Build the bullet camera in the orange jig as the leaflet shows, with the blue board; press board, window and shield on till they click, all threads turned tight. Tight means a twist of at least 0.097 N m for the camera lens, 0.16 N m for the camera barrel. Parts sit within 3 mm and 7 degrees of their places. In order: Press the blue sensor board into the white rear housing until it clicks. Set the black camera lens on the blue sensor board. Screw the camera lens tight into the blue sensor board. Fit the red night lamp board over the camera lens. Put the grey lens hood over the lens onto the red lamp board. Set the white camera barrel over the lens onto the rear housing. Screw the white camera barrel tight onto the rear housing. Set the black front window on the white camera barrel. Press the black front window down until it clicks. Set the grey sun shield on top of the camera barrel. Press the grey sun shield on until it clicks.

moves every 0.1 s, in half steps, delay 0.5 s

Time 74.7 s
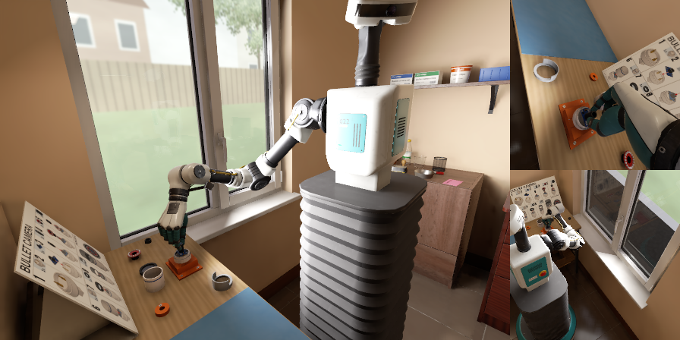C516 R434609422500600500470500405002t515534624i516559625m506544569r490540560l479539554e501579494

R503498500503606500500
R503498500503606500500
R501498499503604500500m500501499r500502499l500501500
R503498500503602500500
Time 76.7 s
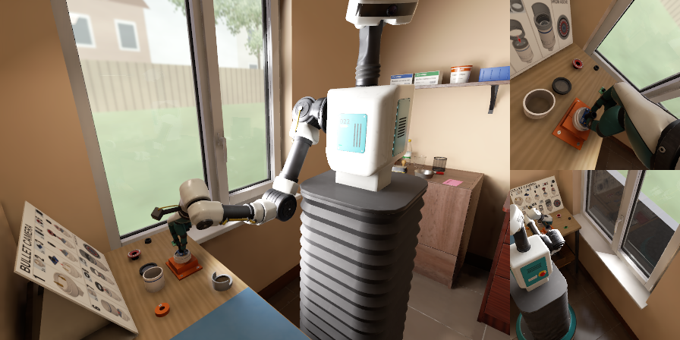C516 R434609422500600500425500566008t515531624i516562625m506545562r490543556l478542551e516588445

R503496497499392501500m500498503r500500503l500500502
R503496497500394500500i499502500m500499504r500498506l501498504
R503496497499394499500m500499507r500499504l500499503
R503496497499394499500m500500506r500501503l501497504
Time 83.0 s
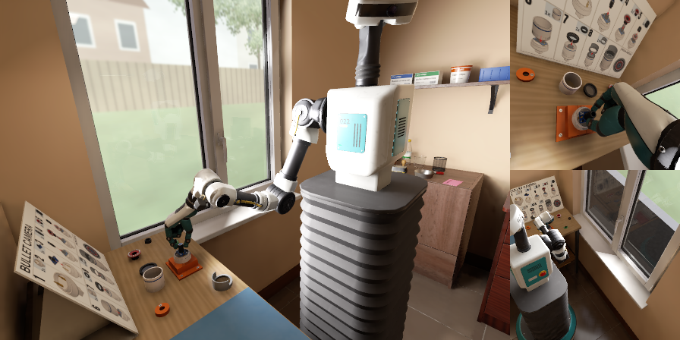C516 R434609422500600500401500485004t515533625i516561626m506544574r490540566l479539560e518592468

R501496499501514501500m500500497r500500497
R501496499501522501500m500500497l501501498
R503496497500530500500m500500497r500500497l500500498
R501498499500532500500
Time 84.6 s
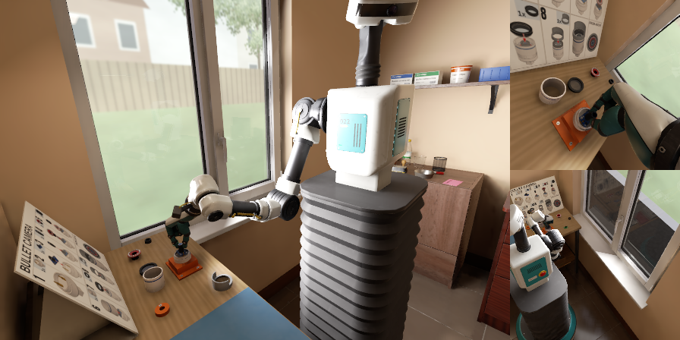C516 R433609421500600500412500547000t508536623i517557625m506545564r490541557l478541552e519590450

Rt518534483
hold
hold
hold
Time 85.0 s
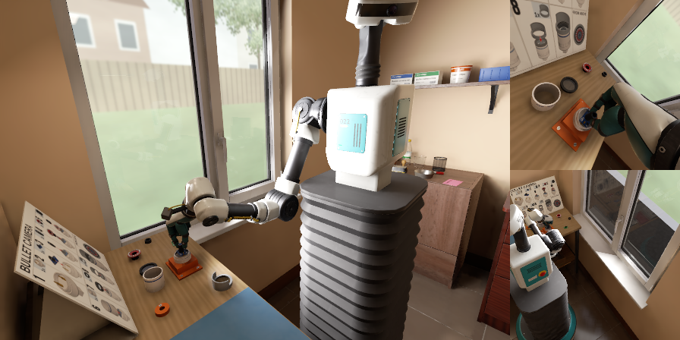C516 R433609421500600500418500557000t508535623i517557625m507545563r490543556l478542551e518589448

Rt519534483i506470484
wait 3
Rt519535482
hold
Rt520535482
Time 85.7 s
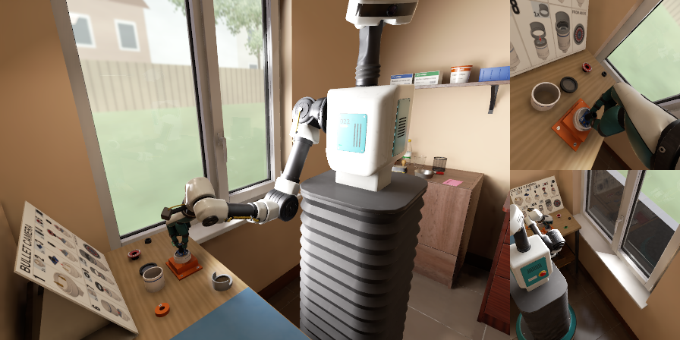C516 R433609422500600500418500557001t509535623i516557625m507545563r490543556l478542551e518589448

hold
hold
R501498499500502500500
hold
hold
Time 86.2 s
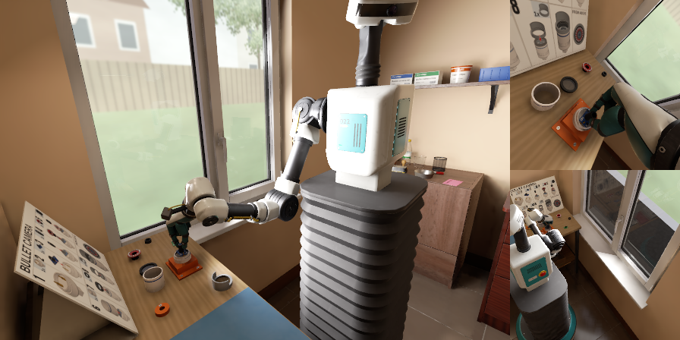C516 R434609422500600500418500557001t510535623i516557625m507545563r490543556l478542551e518589448

Rt520535482i506471485
hold
hold
hold
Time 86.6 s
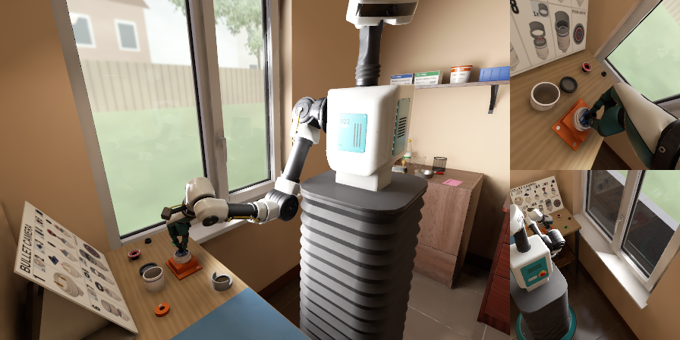C516 R434609422500600500418500557001t510535624i516557625m507545563r490543556l478542551e518589448

hold
hold
hold
hold
hold
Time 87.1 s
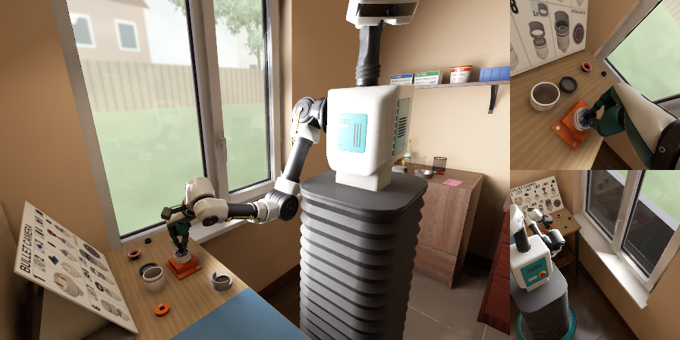C516 R434609422500600500418500557001t511535624i516557625m507545563r490543556l478542551e518589448

hold
hold
R500498497501502501500
hold
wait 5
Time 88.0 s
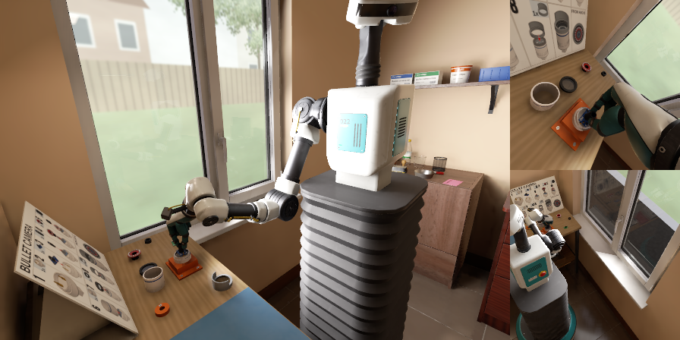C516 R434609422500600501418499557001t511535624i516557625m507545563r490543556l478542551e518589447

hold
R501498499500500500500
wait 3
Rt512522491i503482492
Rt502504499i500497499
Rt500498500i500502500
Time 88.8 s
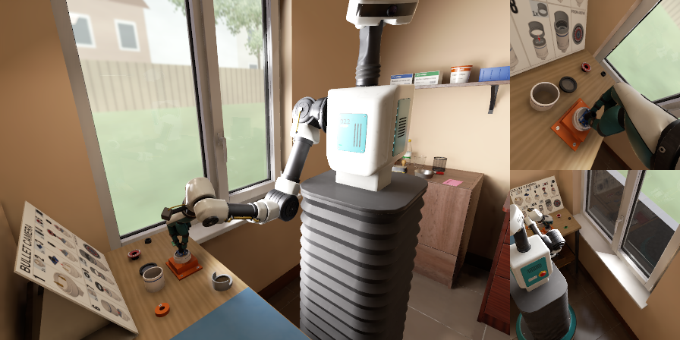C516 R434609422500600500418500557002t512535624i516557625m507545563r490543556l478542551e518589447

Rt501496500i500503500
Rt502494500i500506500m500500502r500499501l500499501
Rt503495500i499507500r500498504
Ri499504500m500499507r500499503l501498505
Rt502500500m500499504r500499507l501499503
Rm500499506r500499505l501499506
Rt501501501m500500505r500499505
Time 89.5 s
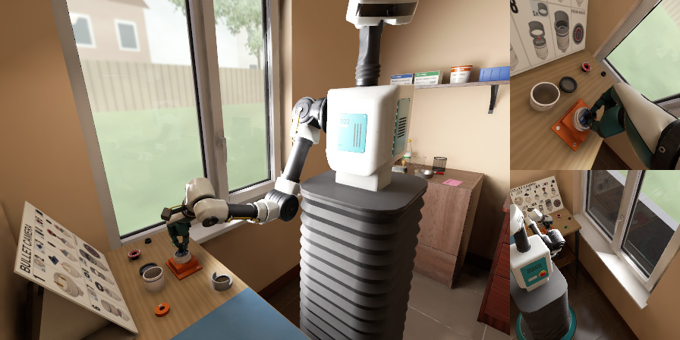C516 R434609422500600500418500557008t512530624i516561625m507545563r490543556l478542551e518589447

Rm500500505r500500502l500499504
Rr500500502l500500502
Rr500500501
hold
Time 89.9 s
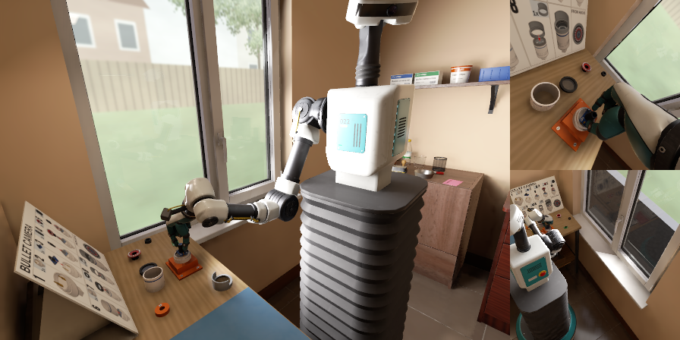C516 R433609422500600500418500557012t514528624i515566625m507544569r490540563l479540556e518589447

hold
R501494499t500490500i500509500
R501492499t500479500i500521500
R501484499t500480500
R501474499500498500500
R491464503501492501500
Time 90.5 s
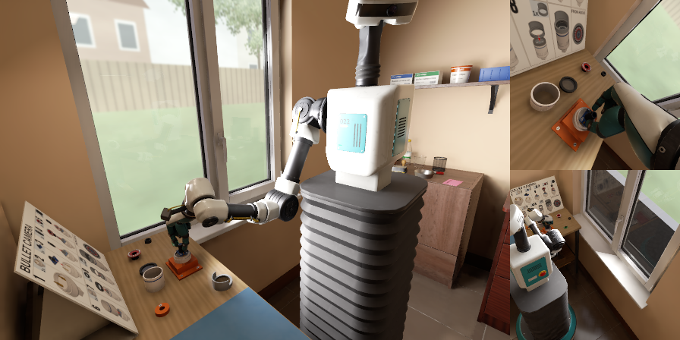C516 R433609422500600500418500557011t515528625i515566625m507543574r490540566l479539560e518589447

R480460505504482502500
R473470506508474503500
R471482508511468503500
R471490508511464503500
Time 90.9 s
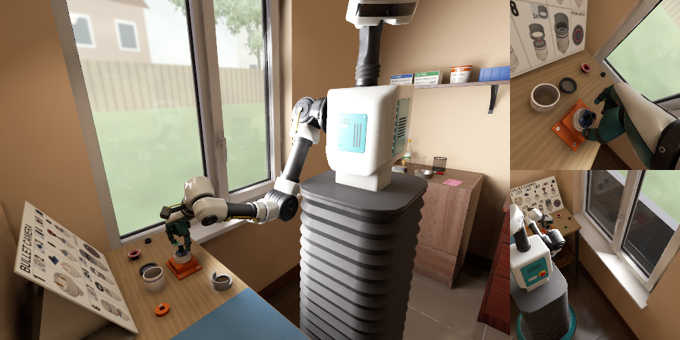C516 R433606421500600501417500556043t515507625i515586625m507544574r490540566l479539560e517589447

R473492506513462505500
R473492506513462505500
R474494508511464503500
R474496508511464503500
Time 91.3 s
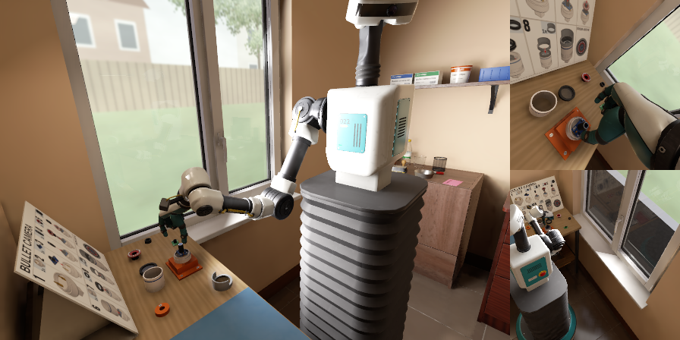C516 R428601423498600506409496542044t515506625i515586625m507544574r490540566l479539560e513588449

R474496508513462505500
R473496506511462506500
R473496506510464505500
R474498508511464503500
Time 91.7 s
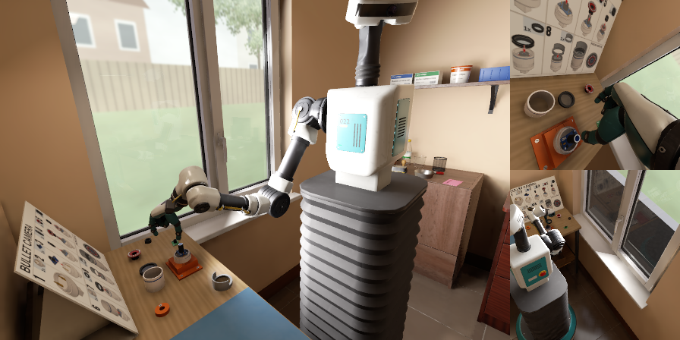C516 R420600425493599514401491512044t515506625i515586625m507544574r490540566l479539560e510587454

R474500508511464503500
R474500508510464505500
R474500508510462505500
R474500508513462505500
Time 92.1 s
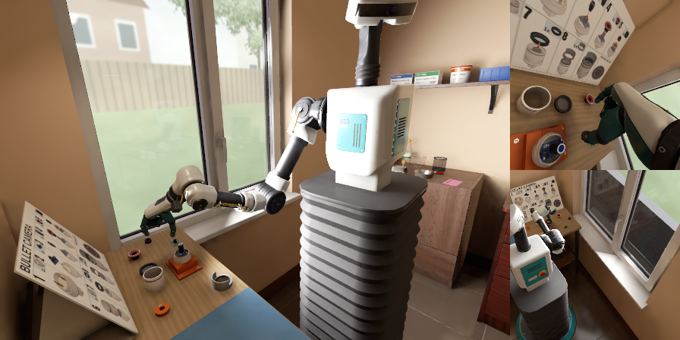C516 R415600426486597519401489488044t515506625i515586625m507544574r490540566l479539560e507587461

R474500508513464505500
R474502508511464503500
R473502509511462503500
R474504508510462505500
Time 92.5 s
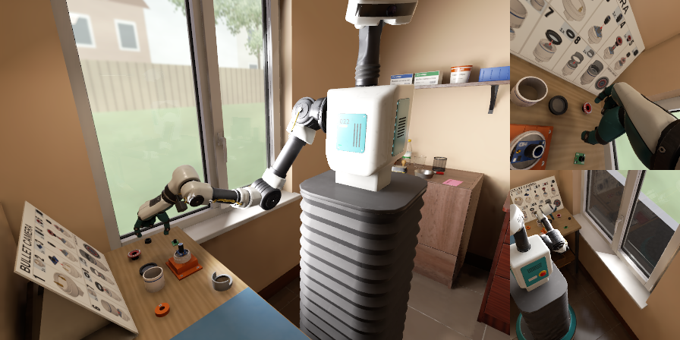C516 R408601428479595522409488461044t515506625i515586625m507544574r490540566l479539560e504585468

R474504508510464505500
R474506508511464503500
R474506508511464503500
R476510509511464503500
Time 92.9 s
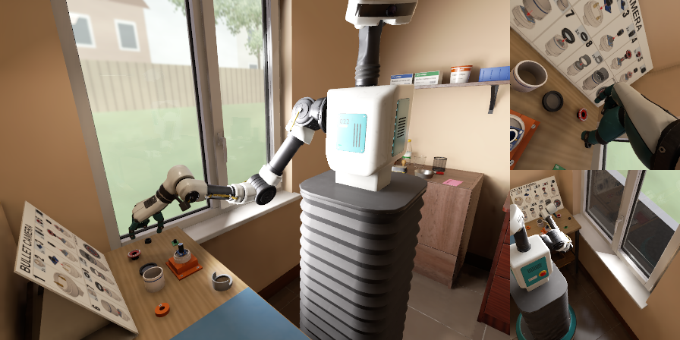C516 R402602430470592524423491437044t515506625i515586625m507544574r490540566l479539560e500582473

R476512509510466505500
R477520508508474503500
R481524507504482502500
R489518502
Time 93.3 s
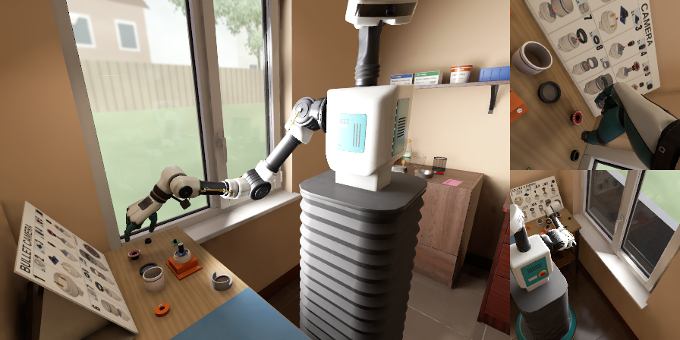C516 R395605432461589522445496417044t515506625i515586625m507544574r490540566l479539560e495579477

R497508503
R503500500
R504496499501500501500
hold
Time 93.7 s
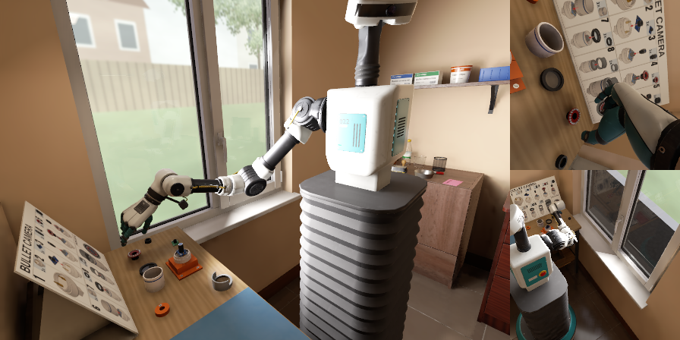C516 R390609433456588519459500409044t515506625i515586625m507544574r490540566l479539560e492576478

hold
R503496500
hold
hold
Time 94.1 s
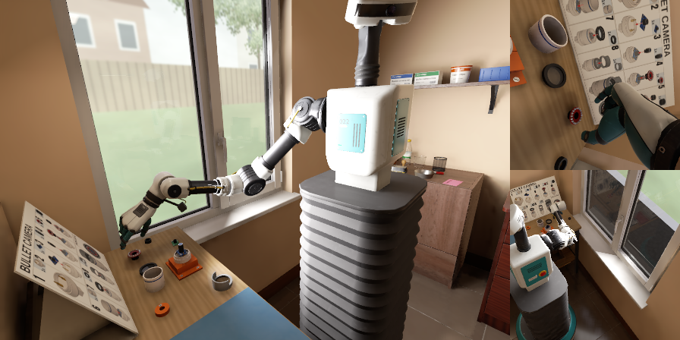C516 R389610433456588519460500408044t515506625i515586625m507544574r490540566l479539560e491575477

R497508503
R493524504
R491538505
R493544504
R499538501
R503526500
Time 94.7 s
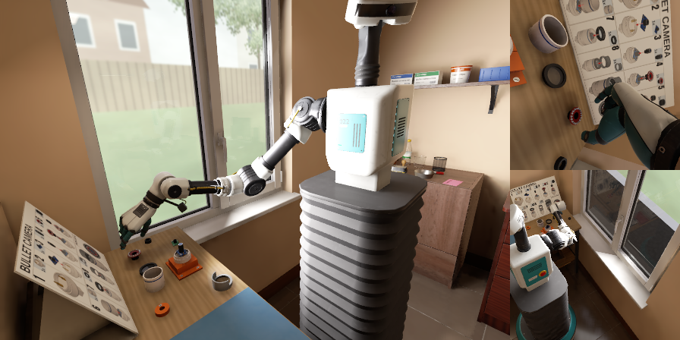C516 R389611434456588519460500408044t515506625i515586625m507544574r490540566l479539560e491576477

R503514500
R504506502
R503500500
hold
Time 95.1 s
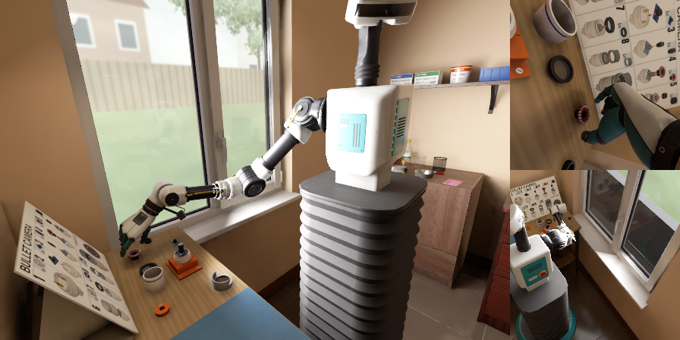C516 R387621434456588519460500408044t515506625i515586625m507544574r490540566l479539560e491576474

hold
hold
hold
R503496500499500499500
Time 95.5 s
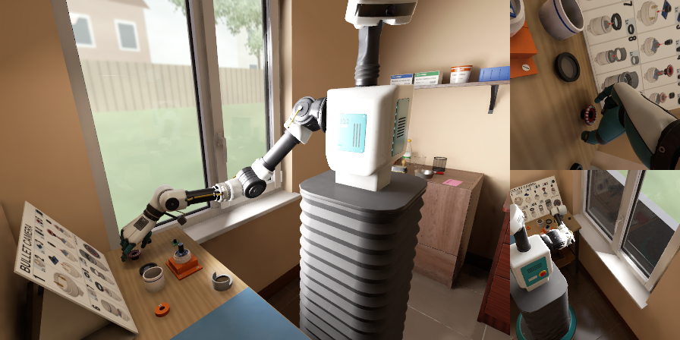C516 R387623435456588519460500408044t515506625i515586625m507544574r490540566l479539560e492576474

R503494500
R503494500
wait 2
Rt500503499i500495500
hold
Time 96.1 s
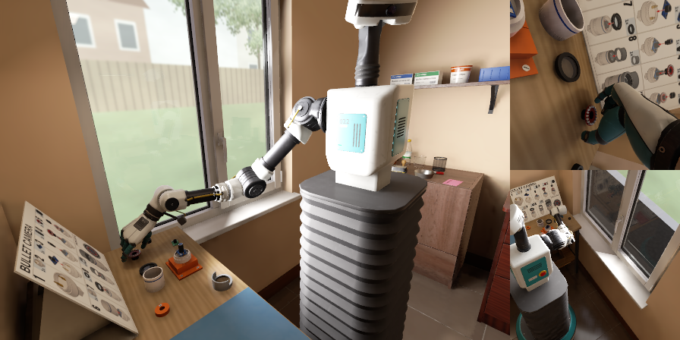C516 R387623434456588519460500408044t515506625i515586625m507544574r490540566l479539560e491576473

Rt500503500i500495500
Rt500505500i500495500
Rt500505500i500495500
Ri500495500
Rt500504500i500495500
Rt500504500i500495500
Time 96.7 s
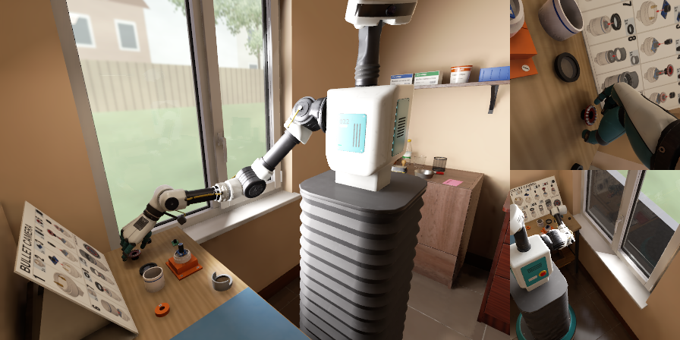C516 R387623434456588519460500408038t515509624i515582625m507544574r490540566l479539560e492576474

Rt500504500i500495500
Rt500504500i500495500
Rt500504500i500498500
Ri500497500
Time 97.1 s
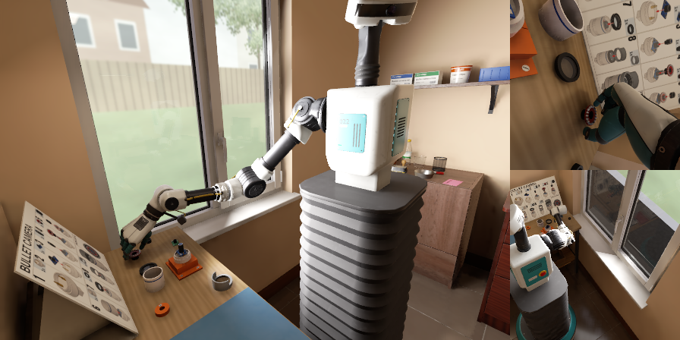C516 R387623434456588519460500408030t515514624i515575625m507544574r490540566l479539560e492576474

Rt501507499i501493498m500500498r500500498l500500498
Rt501511498i501488497m500500497r500500497l501500497
R503490500m500500497r500500497
R506480500t501512498i501489498m500500497r500500497l501501497
